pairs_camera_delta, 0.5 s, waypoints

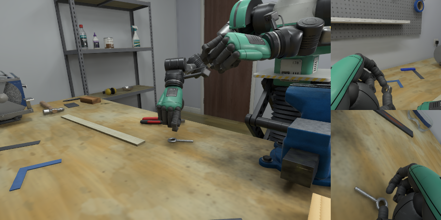R 36 63 637, 5 96 28, -23 29 -93, 12, tips 17 27 107, 18 66 107, 6 43 75, -10 40 66, -21 40 59. L 103 -105 493, -65 51 55, 74 31 59, 5, tips 18 -33 106, 18 -59 108, 6 -45 62, -10 -42 56, -22 -42 51. Camera 280, -5 -96 -28

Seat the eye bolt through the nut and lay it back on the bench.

R: position x=+10 y=+36 z=+4 rotation rx=-0.1 ry=-0.2 rz=-0.1 grip=+1 thumb thumb_x=+0 thumb_y=+0 thumb_z=+0 index index_x=+0 index_y=+0 index_z=+0 middle middle_x=+0 middle_y=+0 middle_z=+0 ring ring_x=+0 ring_y=-1 ring_z=+0 little little_x=+0 little_y=+0 little_z=+0 | L: position x=+0 y=+0 z=+0 grip=-5 thumb thumb_x=+0 thumb_y=-4 thumb_z=-3 index index_x=+1 index_y=+7 index_z=-3 middle middle_x=+0 middle_y=+0 middle_z=+0 ring ring_x=+0 ring_y=+0 ring_z=+0 little little_x=+0 little_y=+0 little_z=+0
